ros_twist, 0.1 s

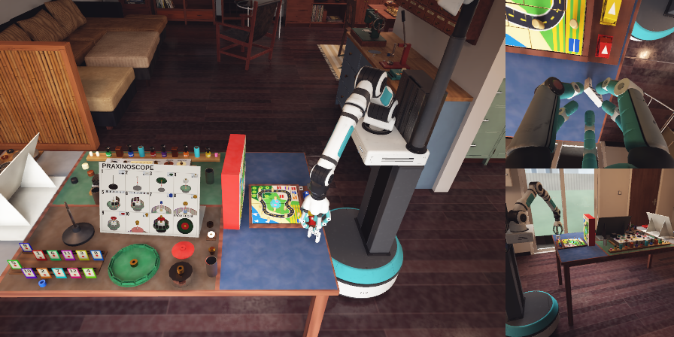R 427 467 865, 0 0 -100, -69 73 0, 42, tips 0 -29 147, 28 -9 147, 17 23 147, -17 24 147, -27 -8 147. Base. Camera 714 1437 1880, -3 -80 -60, -100 2 2

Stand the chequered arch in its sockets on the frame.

twist: {linear: {x: -0.004, y: 0.009, z: -0.060}, angular: {x: 0.00, y: 0.00, z: 0.00}}
gripper: {position: 0.042}
thumb: {thumb_x: 0.000, thumb_y: 0.000, thumb_z: 0.000}
index: {index_x: 0.000, index_y: 0.000, index_z: 0.000}
middle: {middle_x: 0.000, middle_y: 0.000, middle_z: 0.000}
ring: {ring_x: 0.000, ring_y: 0.000, ring_z: 0.000}
little: {little_x: 0.000, little_y: 0.000, little_z: 0.000}
cmd_vel: {linear: {x: 0.000, y: 0.000}, angular: {z: 0.00}}
